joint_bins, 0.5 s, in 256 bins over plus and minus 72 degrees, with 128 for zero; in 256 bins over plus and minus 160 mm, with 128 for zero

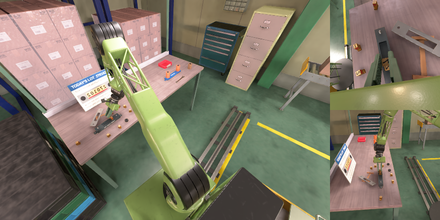R joints 5 58 104 60 51 23, 826 94 77, -11 68 -72, 99 15 0, 18. Torso joints 816. Base. Camera 2 145 886, 53 -42 -73, -62 -78 0

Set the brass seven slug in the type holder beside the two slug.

127 131 127 128 128 126 24 128 128 128 128
